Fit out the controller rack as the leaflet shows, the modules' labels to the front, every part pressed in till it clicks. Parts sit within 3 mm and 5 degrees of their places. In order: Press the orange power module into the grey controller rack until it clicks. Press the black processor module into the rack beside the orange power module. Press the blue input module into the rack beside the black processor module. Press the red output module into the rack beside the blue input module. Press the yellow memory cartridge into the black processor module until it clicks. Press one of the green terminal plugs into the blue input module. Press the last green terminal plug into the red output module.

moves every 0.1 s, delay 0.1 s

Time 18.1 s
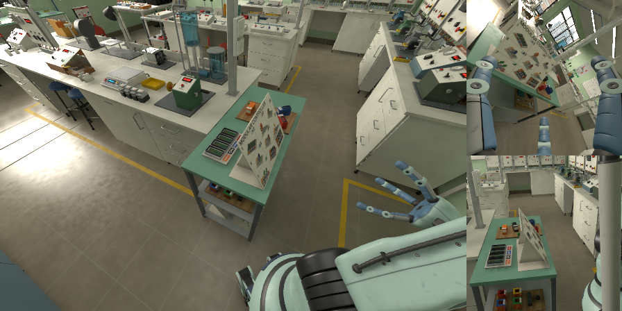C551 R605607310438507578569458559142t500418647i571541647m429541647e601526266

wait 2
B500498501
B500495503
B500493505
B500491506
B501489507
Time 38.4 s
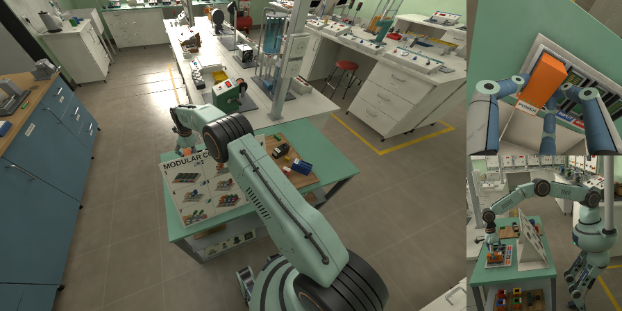C551 R442667390492600498594508533027t500469646i505516640m495516640e496574326

hold
Rt500521492i487488491m513488491
R500500500t500499500i499500500m501500500
R500495500t500498500i502501500m498501500
R501488500t500496500i503502500m497502500
R502478501t500491500i515505503m485505503
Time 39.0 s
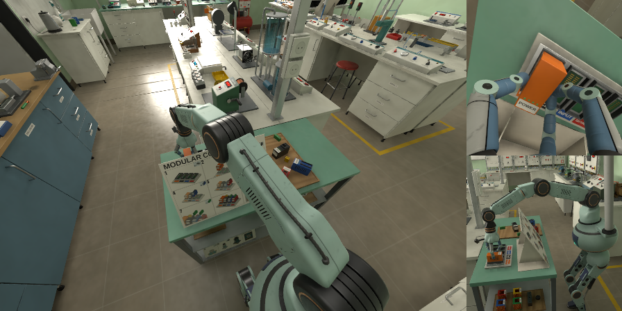C551 R443666390493600498594507533032t500465647i507517641m493517641e496573325

R505470502500501500500t500485500i521509505m479509505
R513465507499503504500t500489500i524504505m476504505
R522464511498505508500t500499500i518501503m482501503
R531468516497507514500i511499501m489499501
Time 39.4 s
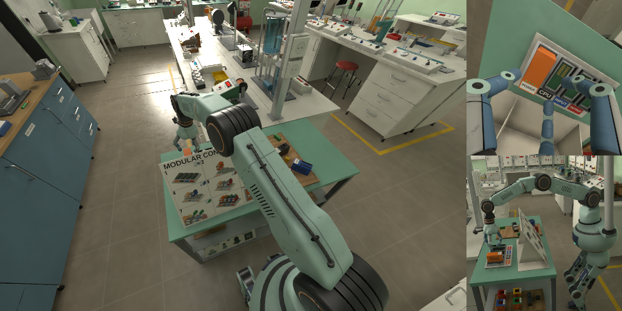C551 R447652392489599498595511530064t500452647i528523646m472523645e500566325

R536477518496508520500i506499501m494499501
R537487517496509525500
R536495515496509527500m498500501
R535499514495509528500i501500500
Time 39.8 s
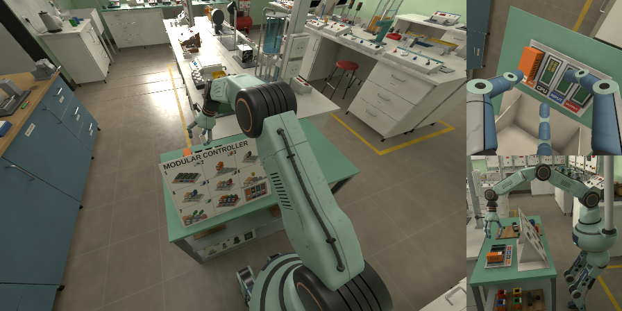C551 R461643399458591496589542516069t500457647i536521647m464521646e516554326

R534501513495509528500
R538502513496511526500
R542501514495512524500
R548501513494514519500
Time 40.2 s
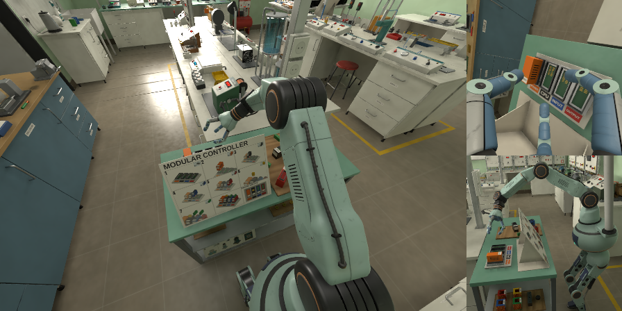C551 R477643405426567501567574500070t500457647i537521647m463522647e532553331

R554501512493515513500
R556500510491516507500
R558500507490516503500
R560500504490516501500
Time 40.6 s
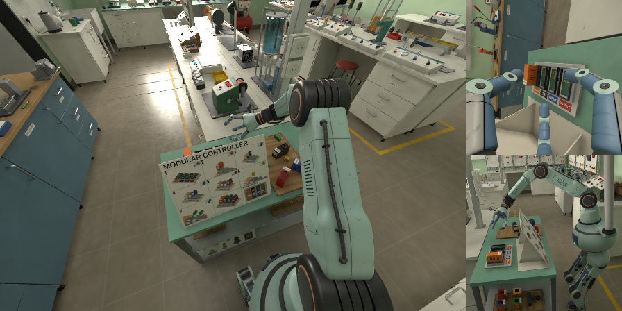C551 R501643410417554513550583477070t500457647i537521647m463522647e547555333

R559500502490516498500
R557500500489516493500
R552499497489515488500
R544498496489513482500
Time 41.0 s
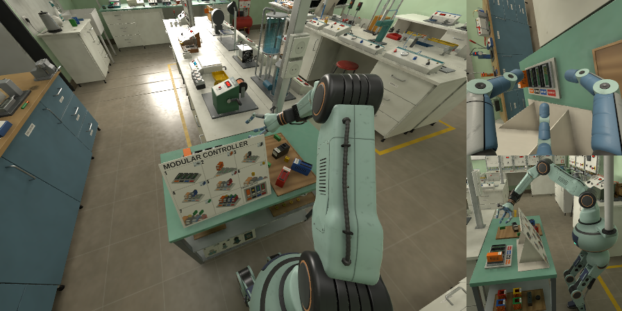C551 R526643410424561524546575453070t500457647i537521647m463522647e557551330

R538499495488512478500
R533499495488511475500
R531500495488510474500
R532501494488509474500
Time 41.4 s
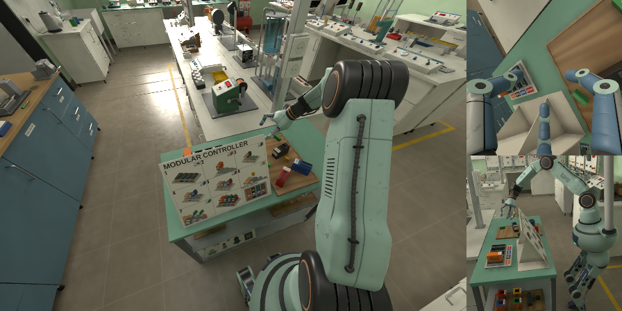C551 R544643408453585522556548432070t500457647i537522647m463522647e558542324

R534505493488509474500
R535514492490509477500
R534523492491508481500
R527529493494506487500
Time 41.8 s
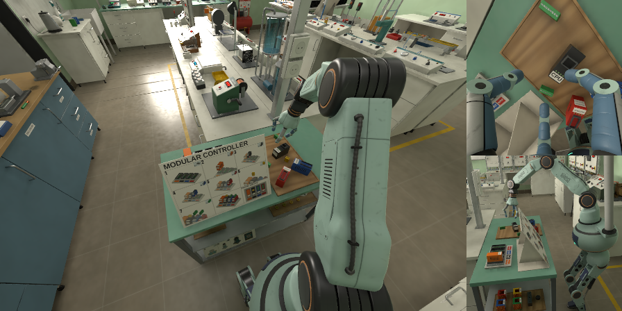C551 R560648404486599511556516419070t500457647i537522647m463522647e555541323

R519530495497504493500
R509523497498502496500
R503514498499501498500
R500507500
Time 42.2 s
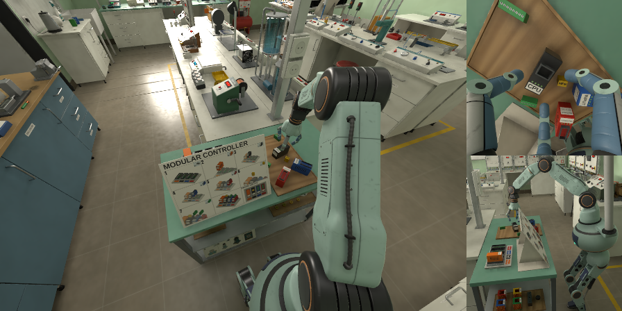C551 R568659401496600506552507415070t500457647i537522647m463522647e556546327

R500502500
hold
hold
R499504500
R499508500
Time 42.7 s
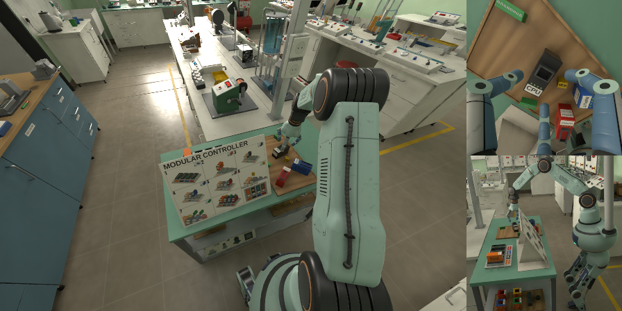C551 R568660401497600506552507415070t500457647i537522647m463522647e556547328

R500514500
R500518500500499500500
R500519500
R499516501
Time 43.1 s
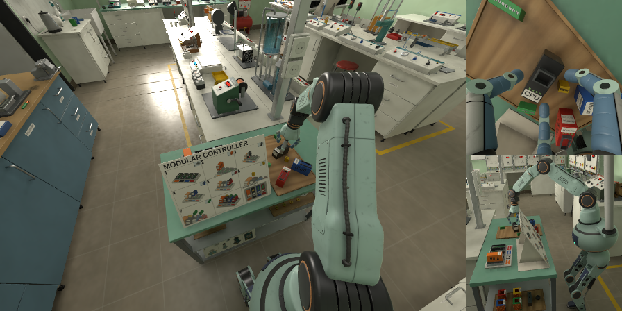C551 R568665401497600506553507415070t500457647i537522647m463522647e556550330

R500511500
R500506500
hold
hold
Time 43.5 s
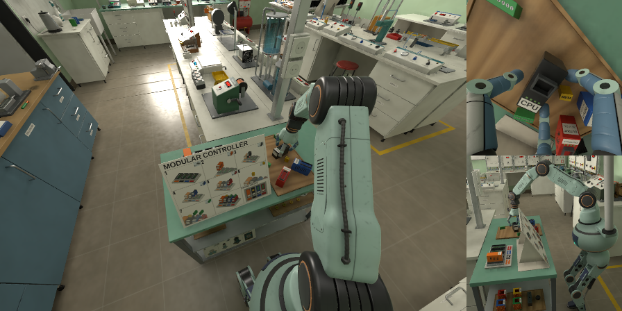C551 R568670401497600506553507416070t500457647i537522647m463522647e557553331

R500500500
hold
hold
hold
R500501500
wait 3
Rt500512500i490494500m510494500
hold
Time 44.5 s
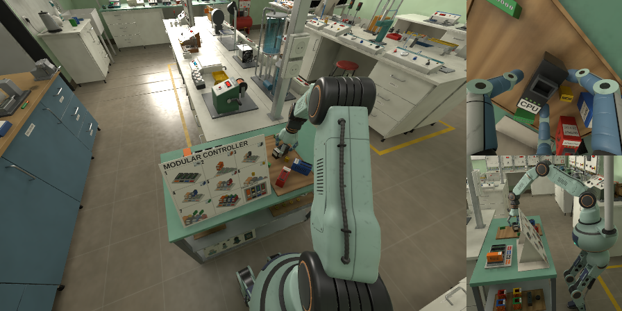C551 R568671401497600506553507415070t500457647i537522647m463522647e557553332

Rt500512500i489494500m511493500
Rt500509500i489494500m511493500
Rt500500499i501500499m511493499
Rt500515494i483489492m518489492
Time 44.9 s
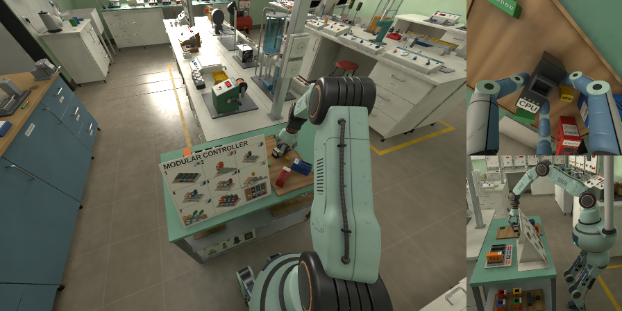C551 R568671402497600506553507415050t500467648i528517647m472517648e557553332

Rt500530486i468480479m532480479
Rt500541478i459475468m540475466
Rt500540478i467476474m532475472
Rt500541478i475476477m525475475
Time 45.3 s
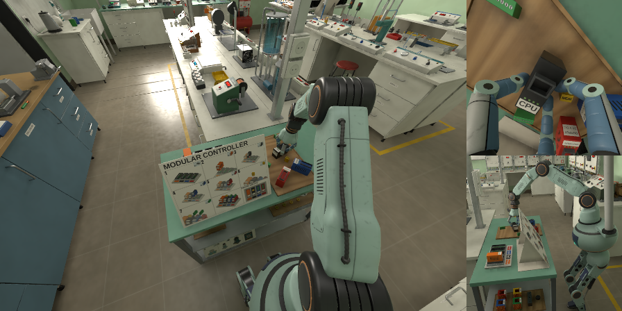C551 R568671401497600506553507415030t500467646i510515640m490515641e557553332

Ri479477480m520476479
hold
hold
R500495500
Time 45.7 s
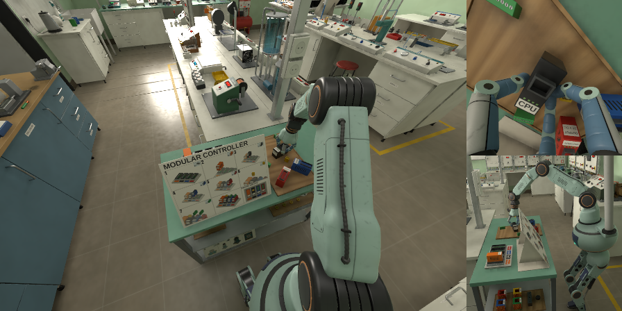C551 R568671401497600506553507415027t500468646i506515639m494515640e557553332

R498490500
R491482501500498500500
R481476503500495500500
R466476505500491500500
